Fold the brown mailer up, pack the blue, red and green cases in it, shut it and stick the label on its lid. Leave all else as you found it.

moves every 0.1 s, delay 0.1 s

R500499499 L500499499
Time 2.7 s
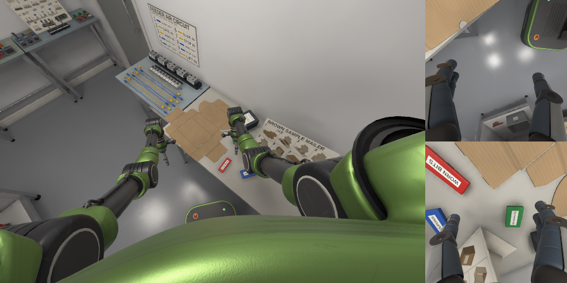C563 R534733364500600500479500598126t500425646i512574647m488574647e544645301 L426733346500600500521500402126t500575645i512426647m488426647e435642285 E488563

E509492
R500499499 E527474
E545457
E548454
E534468
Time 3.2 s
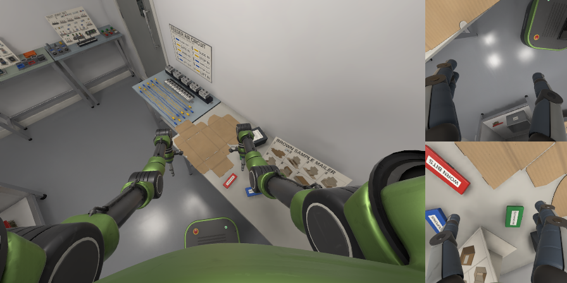C556 R552735356500600500494500600126t500425646i512574647m488574647e553647293 L443735354500600500506500400126t500575645i512426647m488426647e443644292 E496555

hold
hold
hold
hold
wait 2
R500489508507513497500t500506500i500494500m500494500 L496490508504487500500t500494500i500506500m500506500
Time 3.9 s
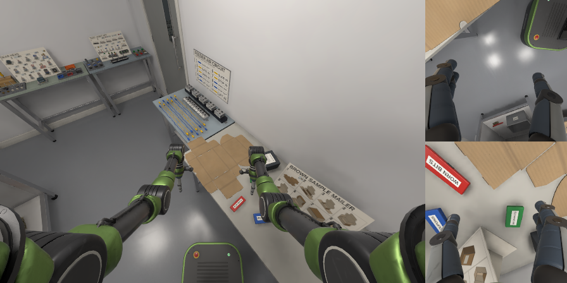C552 R560736352500600500500500600126t500425646i512574647m488574647e557648288 L450736356500600500500500400126t500575645i512426647m488426647e447645294 E500552

R501480517513525493500t500508501i500496501m500496501 L493481518508475501500t500492501i500505501m500505501
R501473524517535491500t500509503i500493502m500493502 L490474526512465502500t500491503i500507502m500507502
R501471527518539490500t500501499i500498499m500498499 L488472529513462503500t500499500i500502500m500502500
R502471529518541491500t500502499i500498499m500498499 L488473531514460503500t500498499i500503499m500503499
R502473530519541493500t500500498i500499498m500499498 L488473532514460504500t500500498
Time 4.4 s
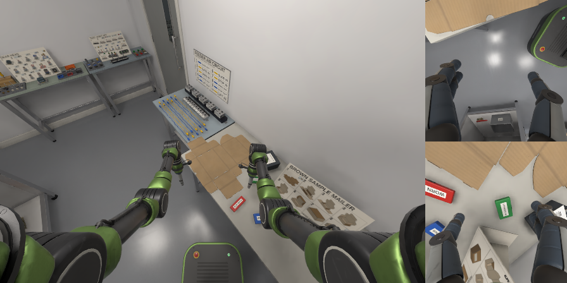C552 R560729359511598514531483594116t500434647i512567648m488567648e557651283 L448729364496599510532511406117t500567647i512433648m488433648e444647291 E500552

R502473530519541495500t500503499i500497499m500497499 L489473533514460504500t500498499i500503499m500503499
R502474529518542496500t500512502i500490502m500490502 L489473533514461504500t500495501i500504501m500504501
R502474528518542498500t500501500i500498500m500498500 L489474532514461503500t500481502i500515502m500515502
R502475527518542500500 L490475531515461501500t500496501i500504501m500504501
R502475527519542502500 L490475530515460500500t500489501i500509501m500509501
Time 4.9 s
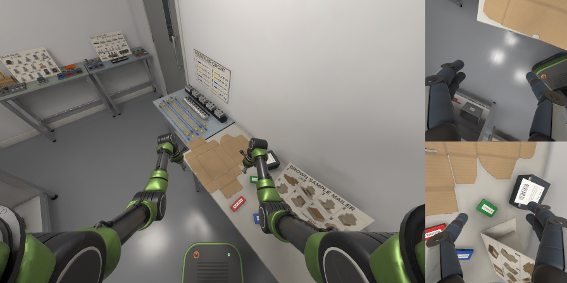C552 R562718372532591525574459554103t500441647i512560648m488560648e556652281 L443718378481595523575529441103t500560647i512440648m488440648e443648289 E500552

R502476526519541504500t500498499 L490475529516460498500t500509498i500493498m500493498
R502476526519541506500 L490475529516461496500
R503476525519541508500 L490476529516462495500
R503476525520540510500 L490476529517463493500t500504499
R503477525521539511500 L490476529518463492500
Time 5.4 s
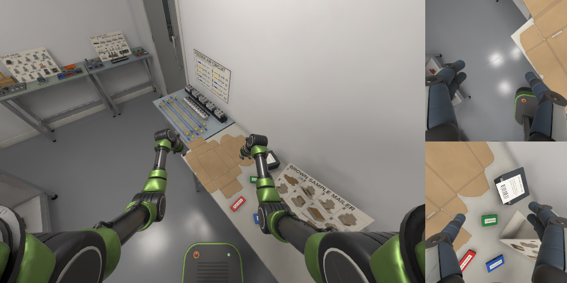C552 R563708383543587526590458492110t500436645i512563647m488563647e555652281 L438709391469591528594533497107t500562646i512439647m488439647e443648289 E500552

R503477524521538512500 L490476528519464490500i500499500m500499500
R503478523521536513500 L491477526519466490500
R502484516516525510500 L493483518515476492500
R501491508
R500497502504505502500 L499496503
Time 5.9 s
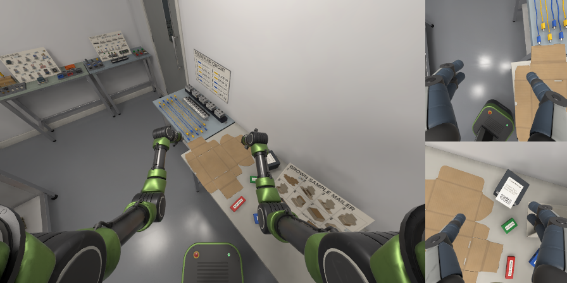C552 R564699393542586527577482439110t500436645i512563647m488563647e555652280 L434700402465588533586516549110t500564646i512437646m488437646e443648288 E500552

hold
R500499499
L500499499
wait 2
R501498498 L500498497
R501498497
hold
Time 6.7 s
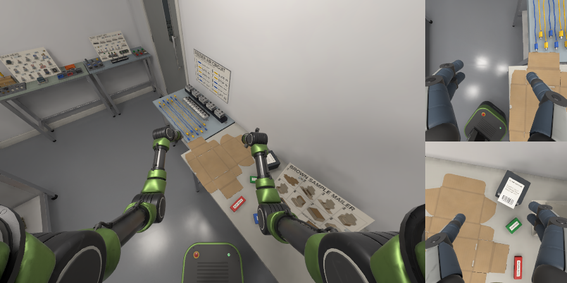C552 R564699394542586529574485435110t500436645i512563647m488563647e555653280 L434699403465587535584513552110t500564646i512437646m488437646e443649287 E500552

hold
hold
hold
B500502499
B500506494
B501513488
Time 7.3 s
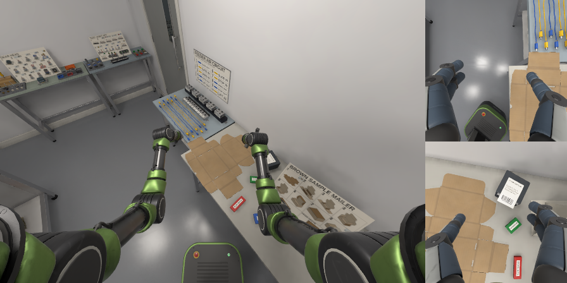C552 R564699394542586528574485435110t500436645i512563647m488563647e555653279 L434699403465587535584513552110t500564646i512437646m488437646e442649287 E500552

B502521481
B502528475
B503534469
B504540464
B505546459
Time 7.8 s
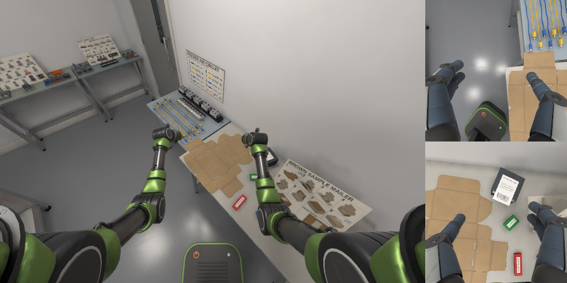C552 R564699394542586529574485435110t500436645i512563647m488563647e554653280 L433699403465587535584513552110t500564646i512437646m488437646e442649288 E500552

B505551454
B506555449
B506559446
B507563443
B508566440
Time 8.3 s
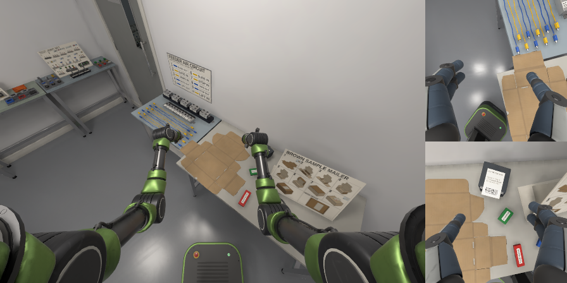C552 R564699394542586529574485435110t500436645i512563647m488563647e554653280 L433698403465587535584513552110t500564646i512437646m488437646e442649288 E500552

B508567438
B508568438
B508569438
B508569437
B508567438
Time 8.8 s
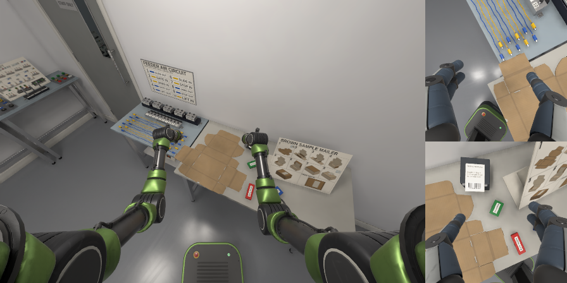C552 R565698394542586529574485435110t500436645i512563647m488563647e553653279 L434699403465587535584513552110t500564646i512437646m488437646e441649290 E500552

B508565440
B507563443
B506560445
B506556449
B506552453
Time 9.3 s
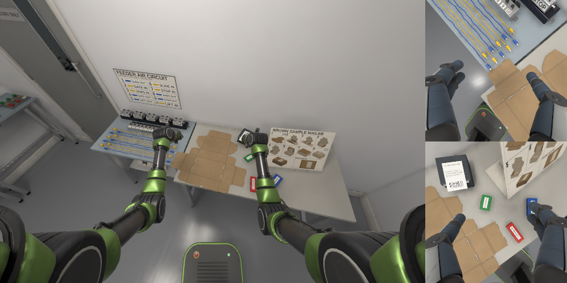C552 R565698394542586529574485435110t500436645i512563647m488563647e555653280 L434699403465587535584513552110t500564646i512437646m488437646e443649288 E500552

B505547458
B504541463
B503534468
B502528474
B501521480
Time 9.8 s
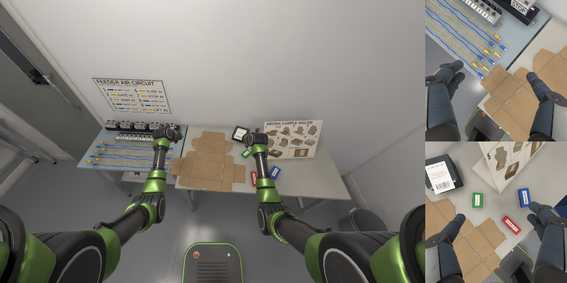C552 R565698394542586528574485435110t500436645i512563647m488563647e556653279 L434699403465587535584513552110t500564646i512437646m488437646e444649288 E500552

B501515487
B501507493
hold
hold
hold
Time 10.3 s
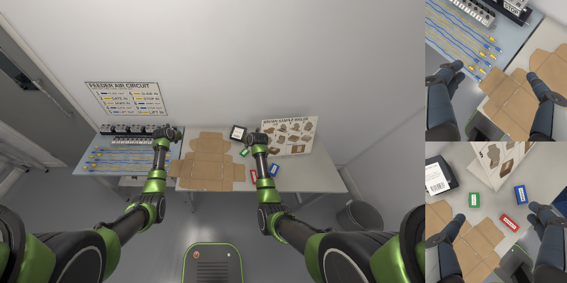C552 R565698394542586529574485435110t500436645i512563647m488563647e556653279 L434699403465587535584513552110t500564646i512437646m488437646e444649288 E500552

hold
hold
hold
hold
hold
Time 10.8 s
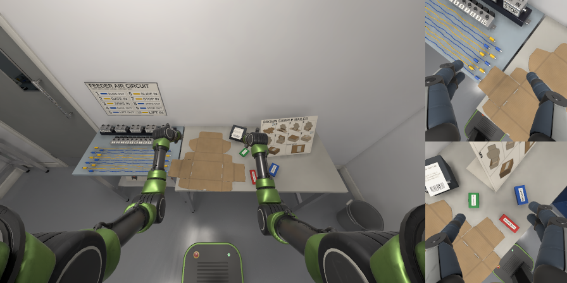C552 R565698394542586529574485435110t500436645i512563647m488563647e555653280 L434699403465587535584513552110t500564646i512437646m488437646e443649288 E500552

hold
hold
R500502499e500502502 L500502499e500502502
R500508499e500508502 L500508499e500508502
R500515499e500515502 L500515499e500515502
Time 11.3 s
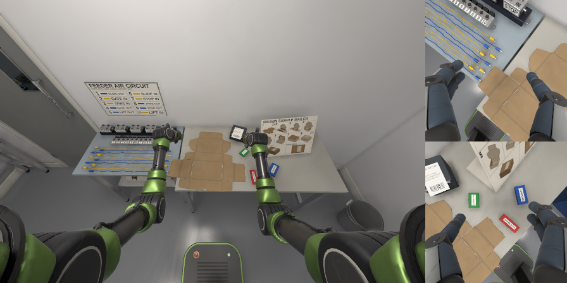C552 R564699394542586529574485435110t500436645i512563647m488563647e555653280 L434699403465587535584513552110t500564646i512437646m488437646e442649288 E500552

R500522499e500521502 L500522499e500521502
R500528499e500525502 L500528499e500524502
R500532499e500526502 L500532499e500526502
R500531499e500527502 L500531499e500526502
R500529498e500527502 L500528498e500527502
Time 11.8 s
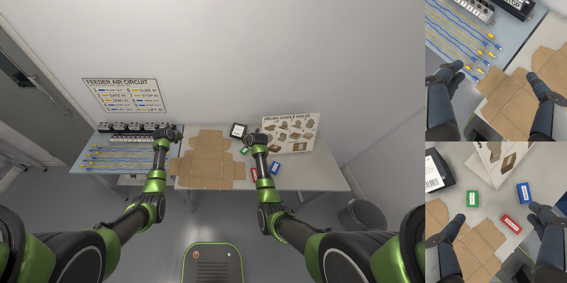C552 R565700394542586529574485435110t500436645i512563647m488563647e555654279 L434700403465587535584513552110t500564646i512437646m488437646e443650288 E500552

R500527498e500527502 L500526498e500527502
R500527498e500527502 L500526498e500527502
R500527499e500527502 L500527499e500526502
R500526499e500527502 L500526499e500526502
R500526499e500527502 L500526499e500526502
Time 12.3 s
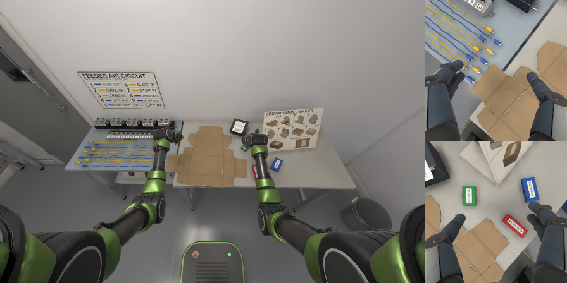C552 R565700394542586529574485435110t500436645i512563647m488563647e555653279 L434700403465587535584513552110t500564646i512437646m488437646e443649288 E500552

R500526499e500527502 L500526499e500526502
R500527499e500527502 L500527499e500526502
R500527499e500527502 L500527499e500526502
R500527499e500527502 L500527499e500526502
R500526499e500527502 L500526499e500526502
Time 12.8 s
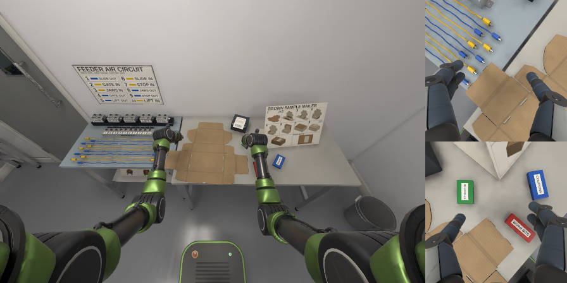C552 R565700394542586529574485435110t500436645i512563647m488563647e555653279 L434700403465587535584513552110t500564646i512437646m488437646e443649288 E500552

R500525499e500527502 L500525499e500526502
R500526499e500527502 L500526499e500526502
R500525499e500527502 L500525499e500526502
R500522499e500527502 L500522499e500526502
R500515499e500522502 L500515499e500521502
